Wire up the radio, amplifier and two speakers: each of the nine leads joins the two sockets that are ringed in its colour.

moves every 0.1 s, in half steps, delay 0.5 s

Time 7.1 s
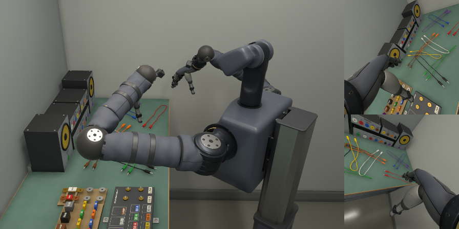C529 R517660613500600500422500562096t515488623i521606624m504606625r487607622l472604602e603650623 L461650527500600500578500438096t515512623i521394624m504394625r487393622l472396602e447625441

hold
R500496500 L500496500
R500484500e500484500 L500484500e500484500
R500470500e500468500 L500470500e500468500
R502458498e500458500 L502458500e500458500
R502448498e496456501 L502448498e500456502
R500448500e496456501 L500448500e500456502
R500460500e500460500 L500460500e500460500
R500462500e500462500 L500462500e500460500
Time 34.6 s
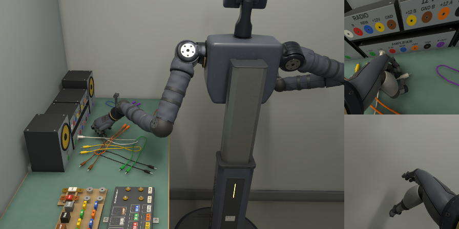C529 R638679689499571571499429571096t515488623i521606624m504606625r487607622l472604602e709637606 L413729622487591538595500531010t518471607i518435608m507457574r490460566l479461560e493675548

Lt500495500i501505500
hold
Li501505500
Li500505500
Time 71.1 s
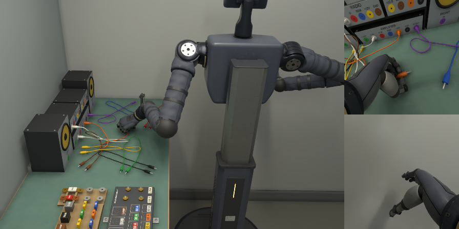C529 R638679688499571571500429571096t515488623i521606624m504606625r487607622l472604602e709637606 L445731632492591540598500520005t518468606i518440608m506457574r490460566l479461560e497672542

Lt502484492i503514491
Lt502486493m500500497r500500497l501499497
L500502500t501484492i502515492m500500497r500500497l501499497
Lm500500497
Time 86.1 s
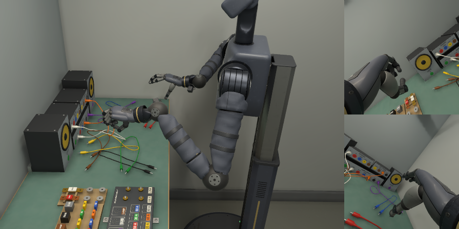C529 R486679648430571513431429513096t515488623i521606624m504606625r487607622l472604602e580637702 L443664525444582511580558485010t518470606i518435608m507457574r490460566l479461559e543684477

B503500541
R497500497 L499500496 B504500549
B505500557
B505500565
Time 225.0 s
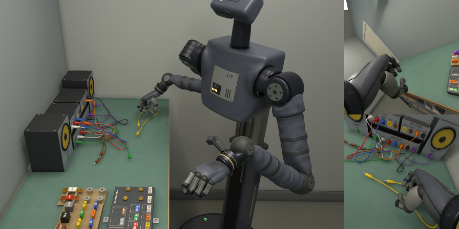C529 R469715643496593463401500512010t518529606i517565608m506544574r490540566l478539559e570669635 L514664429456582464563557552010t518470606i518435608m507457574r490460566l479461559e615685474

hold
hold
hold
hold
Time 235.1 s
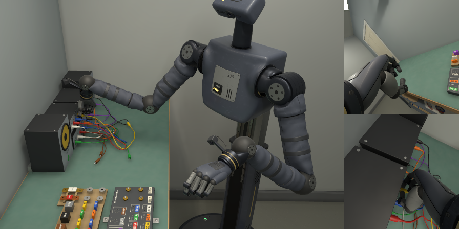C529 R390701609471591469507534594000t514536605i518557608m506545563r490543556l478542551e477678602 L515663429455582464563558552010t518470606i518435608m507457574r490460566l479461559e615685474

R504502499t500498500i500501500
R506500499t499497500i499502500
R515484503t499496500i499503499
R529468510t500494500i499506499m500499503r500499502l500499501
R556458513502498500500t502497500i499506499m500499507r500497503l501497503
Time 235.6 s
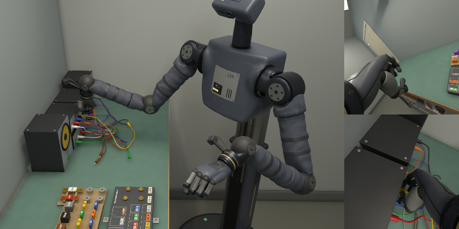C529 R390701609470590469507534594000t514536605i519557608m506545563r490543556l478542551e478678602 L515664429455582464563558552010t518470606i518435608m507457574r490460566l479461559e615685474

R577460504502490500500t503499501i499503500m500498507r500498506l501498505
R569492471508470500500t503500501i500501500m500500506r500499504
R550526436515452503500m500500505e563530519
R536546419515442505500r500500502l500500502
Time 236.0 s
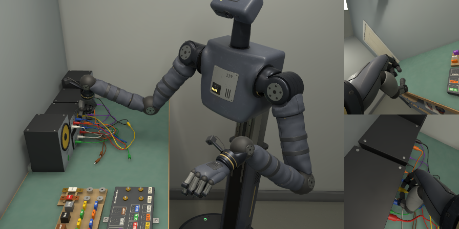C529 R391700609470590469506534594005t513533605i518560608m506545563r490543556l478542551e479679603 L514664429456582464563557552010t518470606i518435608m507457574r490460566l479461559e615685474

R531550418515440505500r500500502
R529548418514440507500r500500502l500500502
R529548418512440510500r500500502l501500502
R529548418511440512500r500500502e550508532
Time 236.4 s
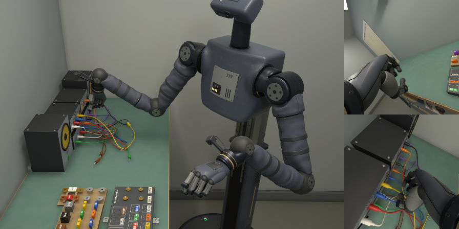C529 R406694607474592469492530595010t516529606i517565608m506543571r490540561l478539556e491685607 L515664429456582464563558552010t518470606i518435608m507457574r490460566l479461559e615685474

R529548418509442514500r500500502l501500502e542502536
R528546420507442515500l500500501
R525542427505446513500
R520532442503458512500
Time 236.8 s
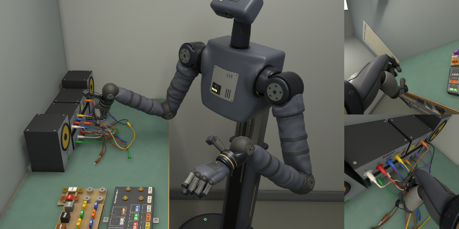C529 R413705588483594471449517584010t517529606i518565608m506543574r490540564l478539558e503689611 L514664429456582464563557552010t518470606i518435608m507457574r490460566l479461559e615685474

R512522463502472508500
R506512482501486504500
R501504494
hold
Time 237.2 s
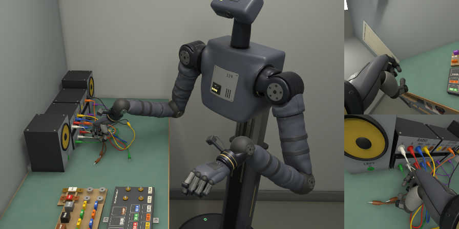C529 R420715571487595471417505555010t517529607i518565608m506543574r490540566l479539560e511689618 L514664429456582464563557552010t518470606i518435608m507457574r490460566l479461559e615685474

hold
hold
hold
R500498502
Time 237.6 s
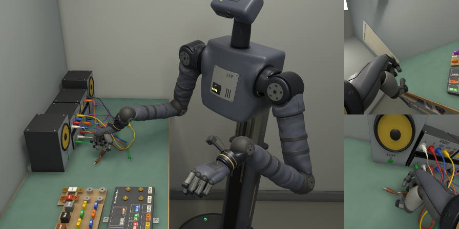C529 R422720564488595470408500539010t517529607i518565608m506543574r490540566l479539560e513689620 L514664429456582464563557552010t518470606i518435608m507457574r490460566l479461559e615685474

R498498502
hold
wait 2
R496512491
R491524479
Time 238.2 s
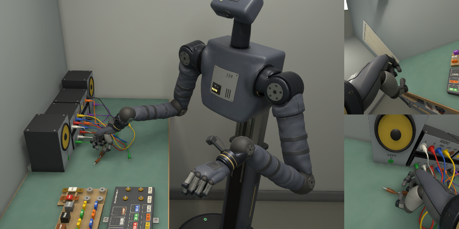C529 R422719564487595470408500539010t517529607i518565608m506543574r490540566l479539560e512689620 L514664429456582464563557552010t518470606i518435608m507457574r490460566l479461559e615685474

R490536473500502500500
R488544474500504500500
R491542479
R496534491
R499518496
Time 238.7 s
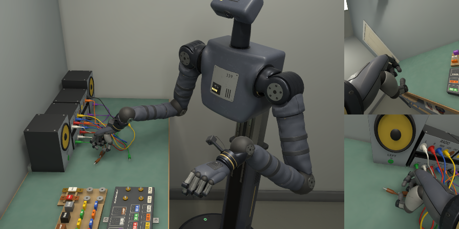C529 R421721562488595470408500539010t517529607i518565608m506543574r490540566l479539560e512690618 L515664429456582464563558552010t518470606i518435608m507457574r490460566l479461559e615685474

hold
Rt501500500
Rr500500501
hold
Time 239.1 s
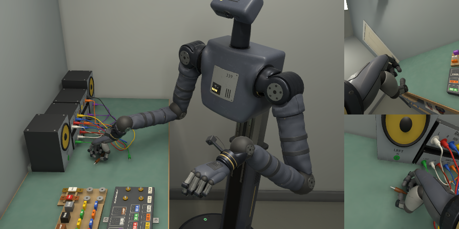C529 R419729558487595470409500541010t517529607i518565608m506543574r490540566l479539560e511691613 L514664429456582464563557552010t518470606i518435608m507457574r490460566l479461559e615685474

hold
hold
Ri500499500
Rt500505500i500495500
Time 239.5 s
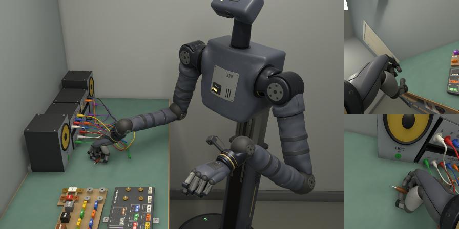C529 R419731557487595470409500541010t517529606i518565608m506543574r490540566l479539560e511691612 L515664429455582464563558552010t518470606i518435608m507457574r490460566l479461559e615685474

R504504499
Ri501495500
Ri501495500
Ri501495500
Rt500500499i500498499
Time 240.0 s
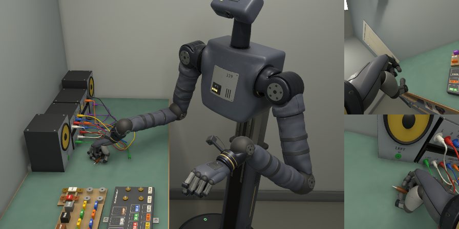C529 R419731557487595471409500541009t518530606i518565608m506543574r490540566l479539560e511691612 L515664429456582464563557552010t518470606i518435608m507457574r490460566l479461559e615685474

Rt501506496i501493495m500500498r500500497l500501498
R502500502t501513492i502487491m500500497l501500497
R502478502t502514492i503487492m500500497r500500497l501501497e496498509
R501448504500504500500t501514494i500487494m500500497r500500497l501501497e490496508
